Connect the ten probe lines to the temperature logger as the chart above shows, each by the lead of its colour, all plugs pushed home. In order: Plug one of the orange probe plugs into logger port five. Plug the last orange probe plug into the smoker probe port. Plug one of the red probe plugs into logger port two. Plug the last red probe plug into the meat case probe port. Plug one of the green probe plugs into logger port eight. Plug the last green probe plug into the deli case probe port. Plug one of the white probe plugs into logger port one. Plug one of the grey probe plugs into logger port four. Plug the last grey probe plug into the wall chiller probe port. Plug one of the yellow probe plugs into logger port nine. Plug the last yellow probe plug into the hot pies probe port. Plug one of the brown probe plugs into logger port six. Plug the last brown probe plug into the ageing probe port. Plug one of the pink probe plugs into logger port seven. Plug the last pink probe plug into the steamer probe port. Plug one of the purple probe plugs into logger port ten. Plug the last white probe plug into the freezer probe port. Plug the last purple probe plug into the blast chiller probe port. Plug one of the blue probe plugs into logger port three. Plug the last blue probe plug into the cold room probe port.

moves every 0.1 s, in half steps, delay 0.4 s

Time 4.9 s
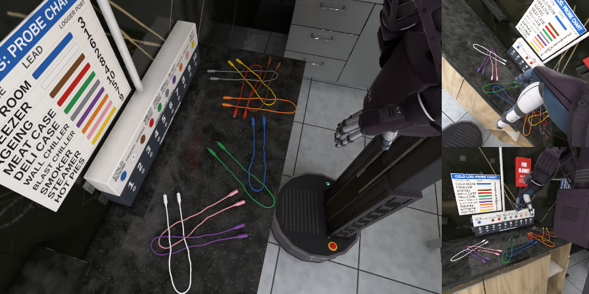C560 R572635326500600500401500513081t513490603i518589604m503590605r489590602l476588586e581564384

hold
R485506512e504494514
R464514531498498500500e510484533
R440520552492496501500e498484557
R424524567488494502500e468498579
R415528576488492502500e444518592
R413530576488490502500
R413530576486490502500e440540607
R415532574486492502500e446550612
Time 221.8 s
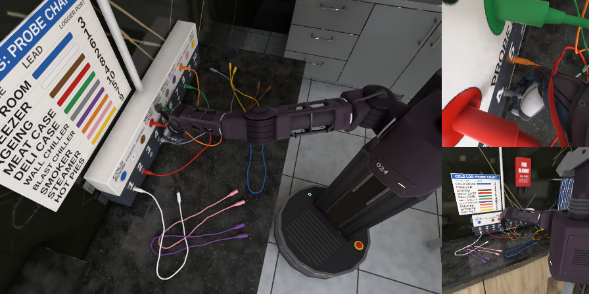C560 R438717380432565466530567568002t513528589i515550591m506536558r492535550l482535545e521653352

R563472500i500499500r500500502e514426464
R586470489l500500501e523414451
R602474478l501500499e531410451
R608478470
R609484465
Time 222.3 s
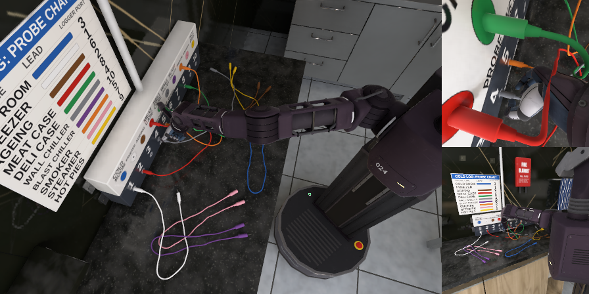C560 R442715381432565466530567568013t514521591i514558591m506536563r492534554l482533551e521648349

R604486464
R596488465e538434482
R584490468
R572492474
R557494481
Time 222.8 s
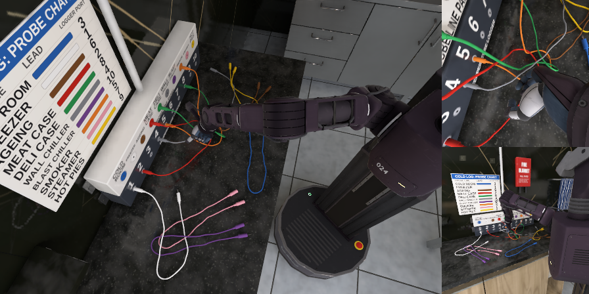C560 R467710374432565466530567568013t514521591i514557591m506536563r492534555l482533550e529626338

R534496488500500500500
hold
hold
hold
hold
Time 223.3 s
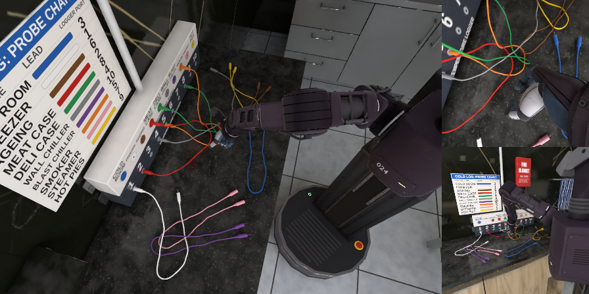C560 R485707368433566466530567568013t514521591i514557591m506536563r492534555l482533550e538614333

hold
R504474499
R502452499
R504442499
R504450499e525468505
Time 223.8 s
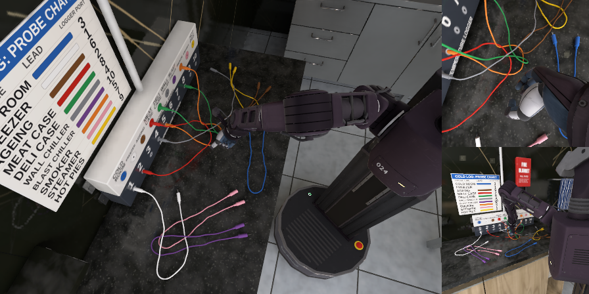C560 R485707368433565466530567568013t514521591i514557591m506536563r492534555l482533550e539614332

R504470499e515482502
Re504494501
hold
hold
hold
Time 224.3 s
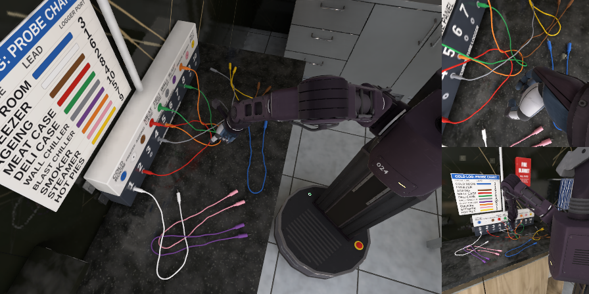C560 R486697368433565466530567568013t514521591i514557591m506536563r492534555l482533550e544606333

R502498499
B500499500
B496491501
B489478504
B482465506
B478458507
B479459507
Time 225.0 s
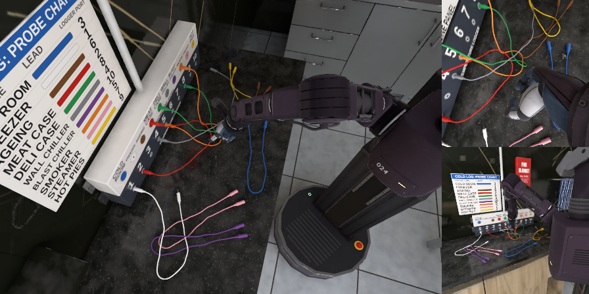C560 R486696368433565466530567568013t514521591i514557591m506536563r492534555l482533550e544605333

B484468506
B492483503
hold
hold
hold
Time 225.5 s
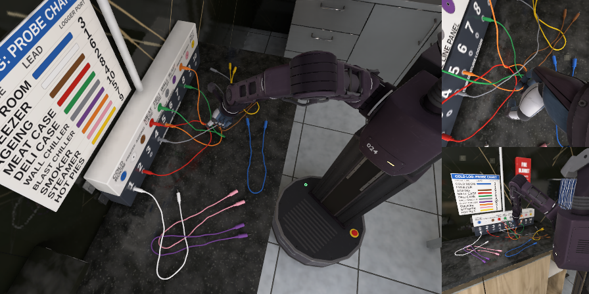C560 R482696384433565464529567569013t514521591i514557591m506536563r492534555l482533550e541605350

hold
hold
hold
hold
hold
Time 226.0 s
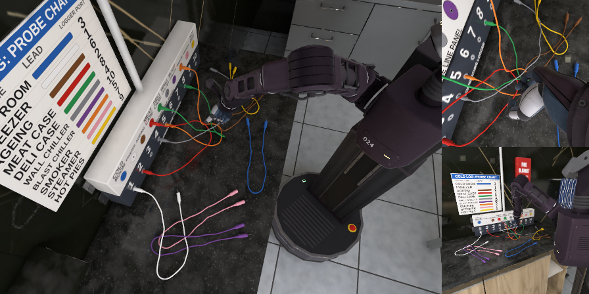C560 R481696386433566464528566569013t514521591i514557591m506536563r492534555l482533550e541605353

hold
hold
R508494529502500499500
R514488558504502499500
R520482588509504495500
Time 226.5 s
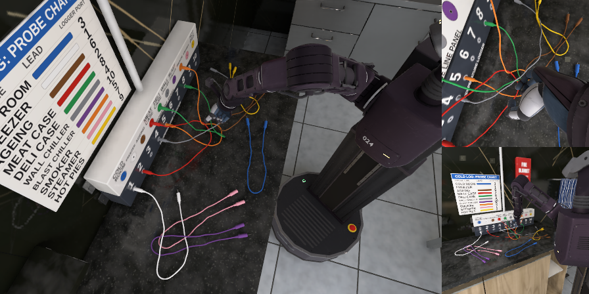C560 R481696387433565464528567569013t514521591i514557591m506536563r492534555l482533550e541605354

R524478601516504491500
R525478607520506488500
R523478608522506488500e478510527
R523480608522506488500
R523482608522506490500
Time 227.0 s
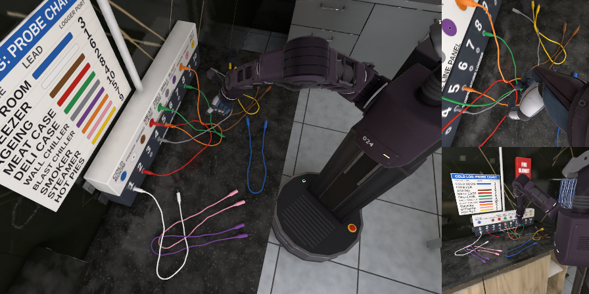C560 R483695397434567467530564571013t514521591i514557591m506536563r492534555l482533550e539604358

R524484610522508490500
R523484608522508488500e471526537
R523486608519508486500
R524488610519506486500
R524490612522506488500
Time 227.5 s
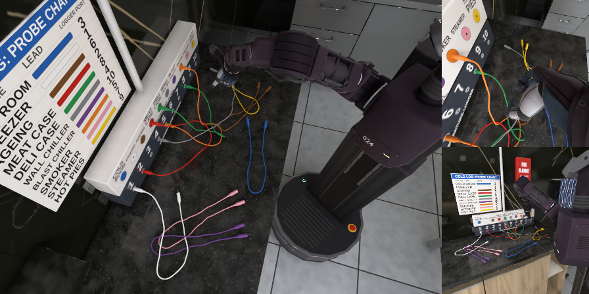C560 R489690426440578483539547579013t514521591i514557591m506536563r492534555l482533550e534606365

R524492610522506488500
R524500610521508486500e469548560
R523514606519508486500
R520540594519508486500
R517562578519508486500
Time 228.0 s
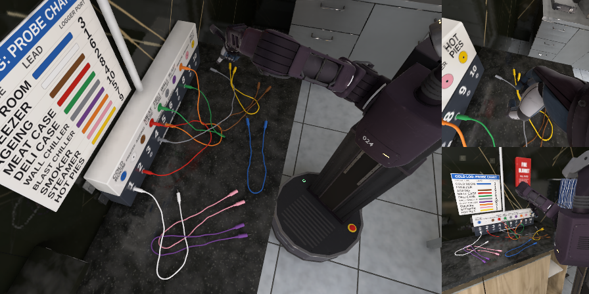C560 R494687454449586500548528583013t514521591i514557591m506536563r492534555l482533550e526614376

R511578549518506489500
R506582521514504492500e482582517
R504574505509502495500
R504558499
R503532497
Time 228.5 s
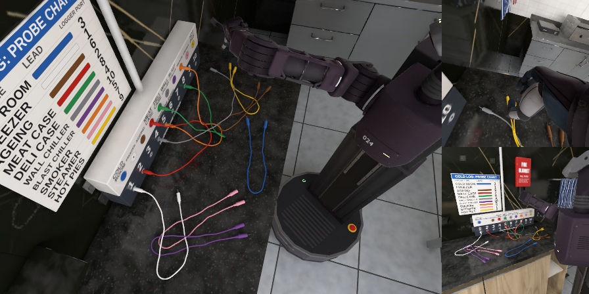C560 R499694481461591518556508583013t514521591i514557591m506536563r492534555l482533550e518630390

R503512497
hold
hold
hold
hold
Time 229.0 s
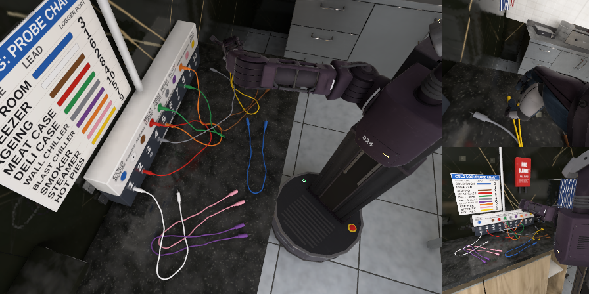C560 R500710484465591524557500582013t514521591i514557591m506536563r492534555l482533550e516644393

hold
hold
R499500498
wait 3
R476500496
R448504493
R427520491500496500500
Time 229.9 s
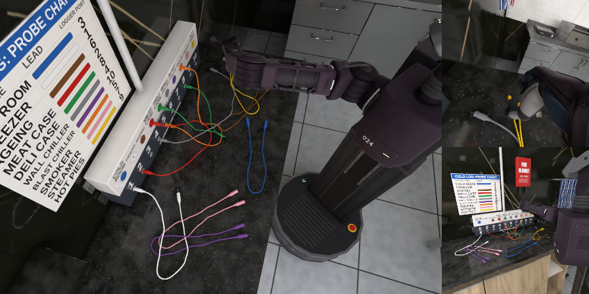C560 R500711484465591524557500582013t514521591i514557591m506536563r492534555l482533550e516644393

R427536491500494500500
R453556494e503560520
R483568498500496500500e506554521
R502566499e507548517
R504556499e509544510
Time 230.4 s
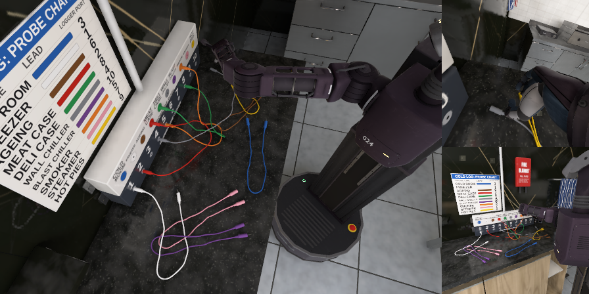C560 R489714483465591524556500583013t514521591i514557591m506536563r492534555l482533550e515652391

R503542497e507534511
R501528498e507524509
R501514498e503512510
hold
hold
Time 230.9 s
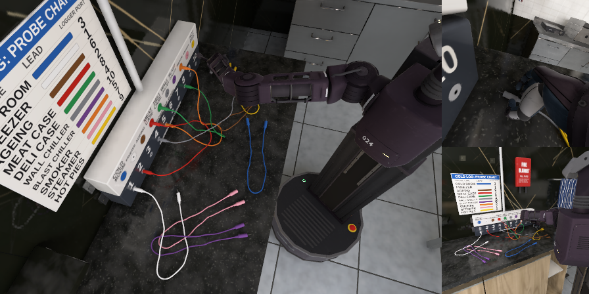C560 R485729482465591523554500584013t514521591i514557591m506536563r492534555l482533550e516666395

hold
Rt498500500
hold
Ri499500501
hold
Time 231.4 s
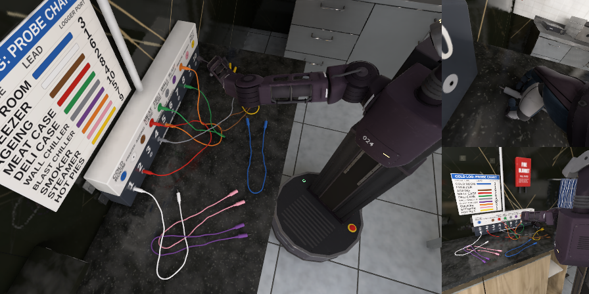C560 R485732482465591523554500584013t515521590i514557591m506536563r492534555l482533550e517668395

hold
Rt499505501i500496501
Rt500505500
Ri501495500
Ri501495500
Rt500502500i501495500
Rt500498500i499500500
Rt500507497i501492496m500500498r500500499l500500499
Rt501515492i503485491m500500497r500500498l500500498
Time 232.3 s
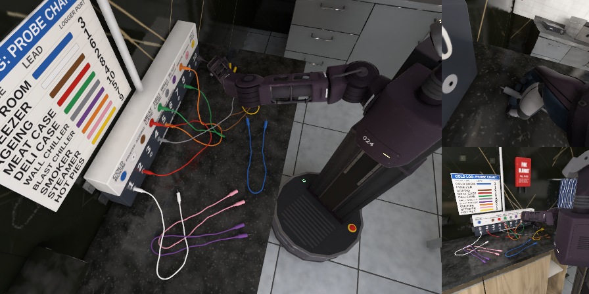C560 R485732482465591523554500584006t515526590i515552591m506536563r492534555l482533550e517668396

Rt502521488i504481487
Rt502519489i504483488m500500497r500500498l501500498
Rt502519489m500500497r500500498l501500498
Rt502518490i503483489r500500498
Rt502516492i503485491m500500497r500500498l500500498
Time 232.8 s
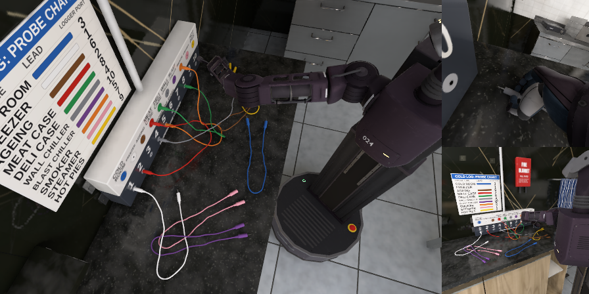C560 R485732482465591523554500584001t515528589i516547590m506536560r492534554l482533549e517668395

Rt502514493i503486492r500500498l500500498
Rt501512494i502488493m500500497r500500498
R502496499t501511495i502489494r500500498l500500498
R502478499t501511494i502488493m500501498r500501498
R502454499t501510495i502490494l500501499
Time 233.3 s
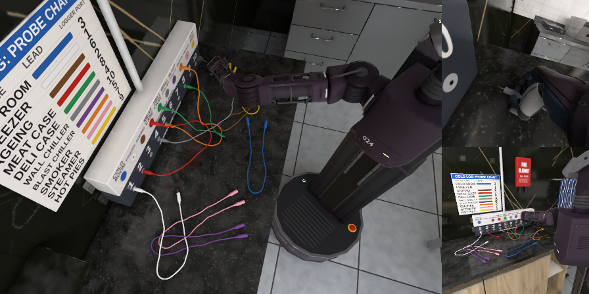C560 R485732482465591523554500584000t515529589i516547591m506536556r492534551l483533546e517668395

R502424499498498501500t501506497i501494496m500501499r500501499l500501499
R501400498495496504500t501504498i500495498
R504388499491494505500r499501499l500501499
R503384497489494505500t501507497i501494497e504390507
R504386491489492505500t501508496i501492495
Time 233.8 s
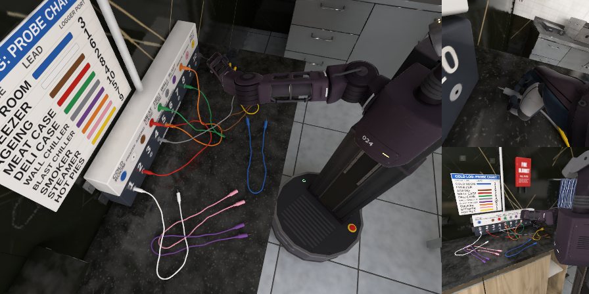C560 R485726482465591523554500584001t515529590i516547591m506537553r492535548l482533544e516665395

R505390480487492506500t501510496i502491495
R507400457487492506500t501511495i502490494
R508416431487492506500t501512494i502489493e521418457
R508442409489490505500t502512493i500488492e525426439
R509468396487490506500t503514493i500487492e527442430
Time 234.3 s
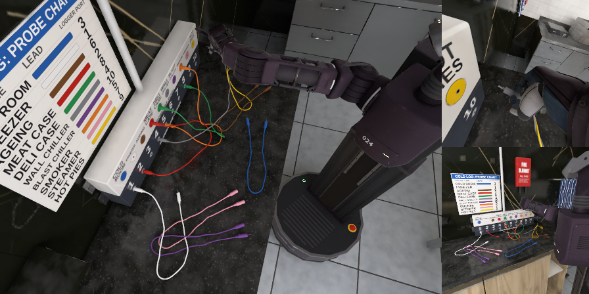C560 R485698481460591512549510587002t515528590i515547591m506538553r491536547l482535543e516640394

R507490388487492506500e526458429
R504500385487492504500e526466429
R497502385487492504500e527476430
R489502385487490504500e525484433
R481502387486490502500e525492439
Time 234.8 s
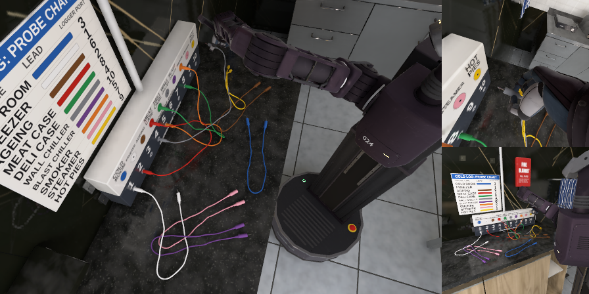C560 R486682461454589499541522588001t514529590i516547591m506538553r491536547l482535543e522620382

R472504390484490502500e522498444
R463504394485492504500e518506452
R453506397487492504500t503512494i502489494e511512458
R443514412488492503500t503513493i502488493e499522473
R431522430490492503500t502509496i501491496e485534490
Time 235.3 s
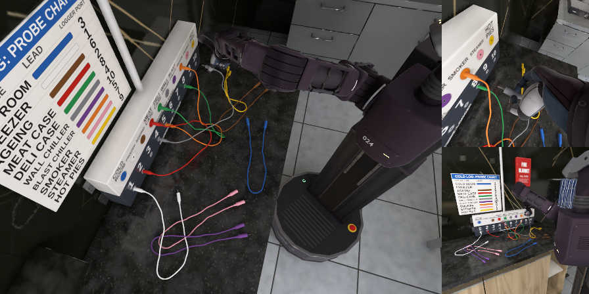C560 R484683432452587486534533588001t515529590i516547591m506538553r491536547l482535543e530614363

R427528462492496502500t501508497i501493497
R432532488t502509496i502491495
R446528507t502511495i502490494
R460522511t502512494i502488493
R482510509t502513493i502487492
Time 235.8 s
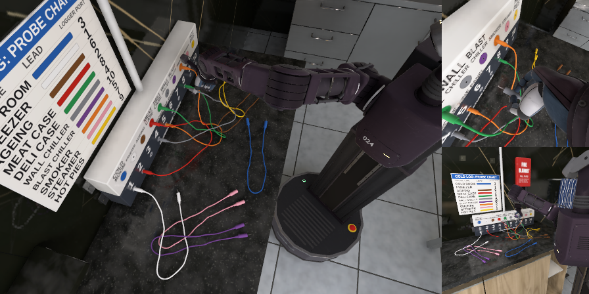C560 R469686409451583474527543586001t515529590i515547592m506538553r491536547l482535543e531618354

R497502503t502509495i501490494
Rt501506497i500493496l500501500
Ri501494497
hold
hold
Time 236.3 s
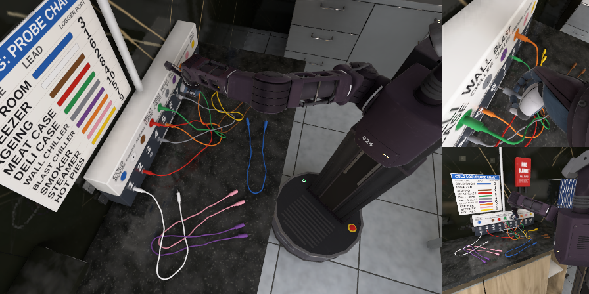C560 R458692410451583473527544586001t515529590i516547592m506538553r491536547l482535543e524628359

hold
hold
hold
R504496501
hold
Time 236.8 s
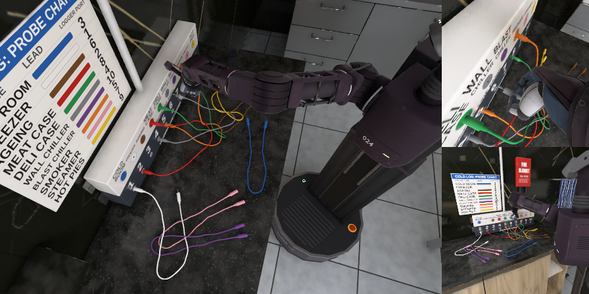C560 R458692410451583473527544586002t515528590i515547592m506538553r491536547l481536543e524628359

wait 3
R491498505500496500500
R480498510500494500500
R478498510
R485498506
R492498502
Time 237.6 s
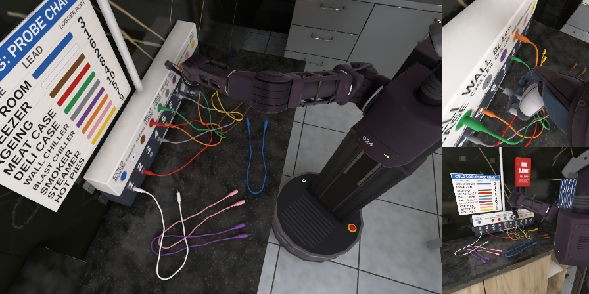C560 R458692410451583473527544586002t515528590i515547592m506538553r491536547l481536543e524628359

R496498501
R496498501
R494498502
hold
hold
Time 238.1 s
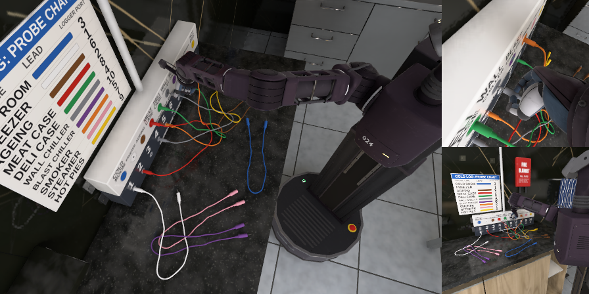C560 R453692412452583472525544586002t515528590i515547592m506538553r491536547l481536543e522630363

Rt502508497i502492495
Rt501507498i501493496
hold
Rt501508497i501492495
Rt502507497i502493496
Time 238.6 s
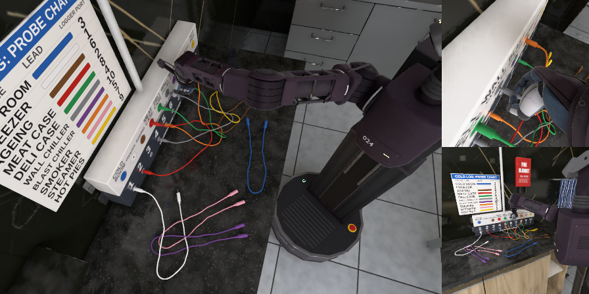C560 R452692412452583472525544586002t515528590i515547592m506538553r491536547l481536543e522631364

hold
hold
Rt502511495i501490493l501499500
R500498500501500502500t502515492i502485490
R498498499502504506500t502517490i502484488
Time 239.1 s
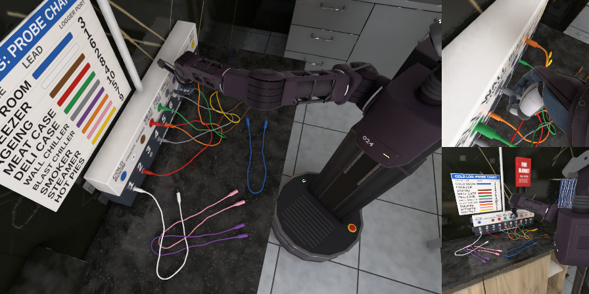C560 R452692412452583472525544586002t515528590i516547592m506538553r491536547l481536543e522631364

R496498499502510508500t503519489i503482487
R494498500503512510500t504521487i504481485e499506496
R488498501504512507500
R486496502503510503500i505481485
R486496502
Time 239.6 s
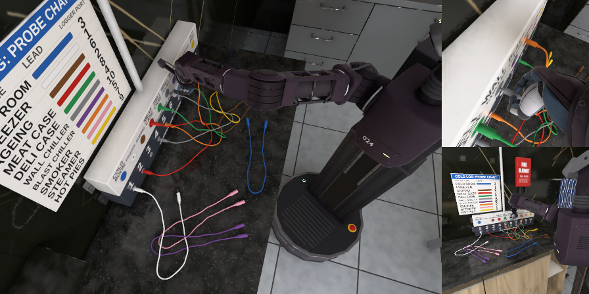C560 R452692412449582473525544586001t515529590i516547591m506538553r491536547l482535543e522631363

R487496504500504500500
R485498504
hold
hold
hold
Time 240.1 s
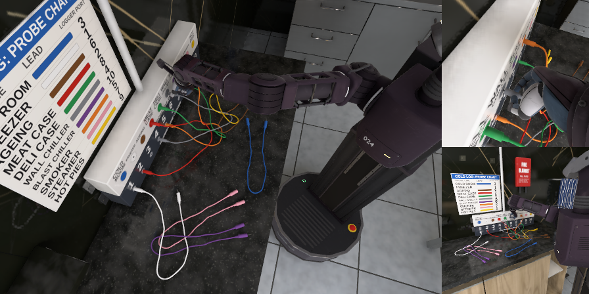C560 R450691412445581478531544585001t514529590i515547592m506538553r491536547l482535543e521633362

hold
hold
R498498499t503511495i502489494
R499498498t500501500i500499500
R501498498t500498500i500502500
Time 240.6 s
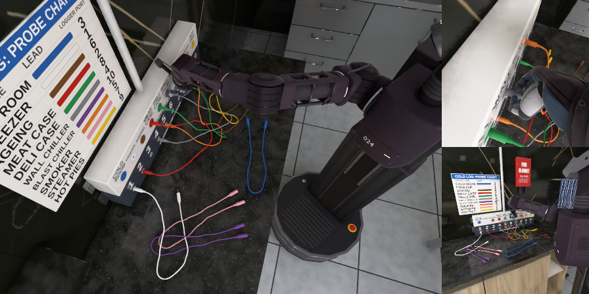C560 R448691413445581479532544584001t513529590i515547592m506538553r491536547l482535543e521634363

Rt500495500i499504499
R503500497t500491500i498509499m500499502r500500501l500500501
R508496498t501492500i498510499m500499506r501497503l501498502
R518482503t501497500i499505500m500498506r500498505l500499504
R531466506m500500505r500499503l500499503
R554452500m500500504r500500502e527446476
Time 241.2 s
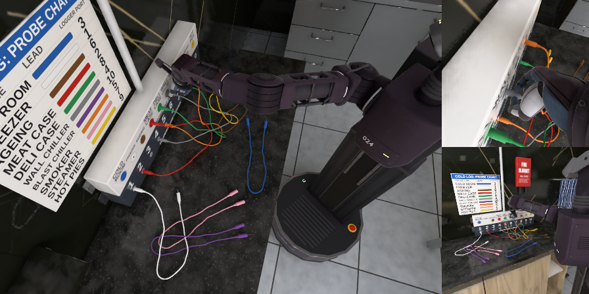C560 R448691413445581479531544584004t513527590i516550592m506538553r491536547l482535543e521634363

R573448488r500500502l500500501e539436462
R585454477l500500501e549438451
R583466471r500500502l501500501e549452451
R569476473t501500500r500500502l501500501e543462459
R554484477m499500501l500500501e536466473
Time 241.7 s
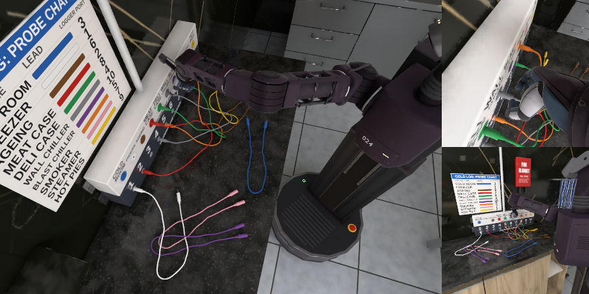C560 R454686413445580479531544584013t514521590i514558591m506536560r492534552l482533547e524628360

R531490485r500500502l500500501
R513496494l500500501
Rl500500501
hold
hold
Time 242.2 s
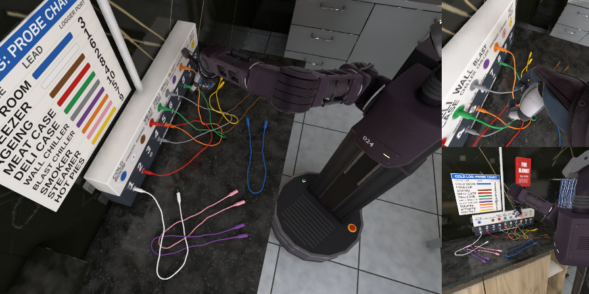C560 R472678407444580479531544584013t514521590i514558591m505536562r492533554l482533548e536615349

Rl501500501
hold
hold
B496501500
B485506500
B469511500
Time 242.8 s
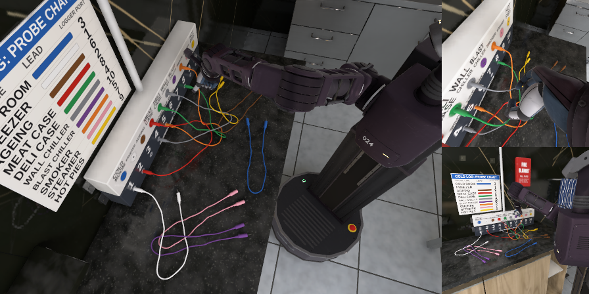C560 R473678407445581479531544584013t514521590i514558591m505536562r492533556l482533550e537614349

B457516500
B452518499
B454518499
R497502497 B464513500
B480507500
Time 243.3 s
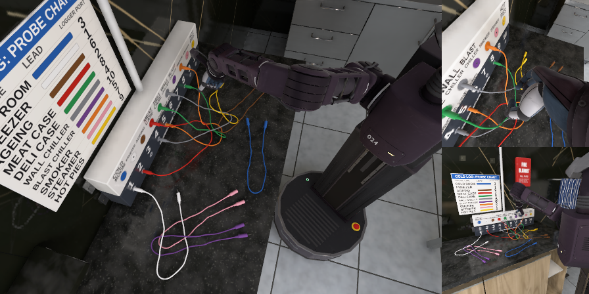C560 R480678409445581479532543584013t514521590i514558591m505536562r492533556l482533550e543614351

hold
hold
hold
hold
hold
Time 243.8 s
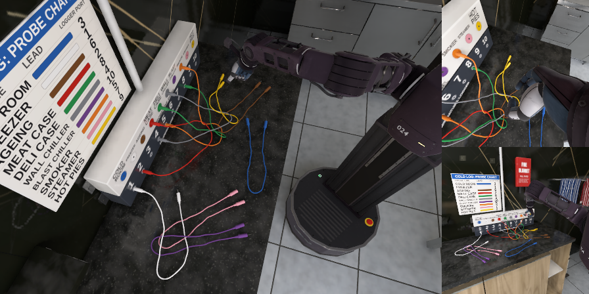C560 R501677416444580479531544584013t514521590i514558591m505536562r492533556l482533550e563614357

hold
hold
hold
hold
hold
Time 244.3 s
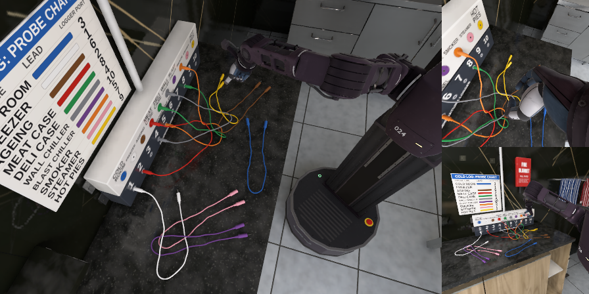C560 R499678415445581479531544584013t514521590i514558592m505536562r492533556l482533550e563614357

R504500530500496500500
R504502559502490499500
R504502576505478496500
R505502571509468495500e485470575
R506502567509462495500
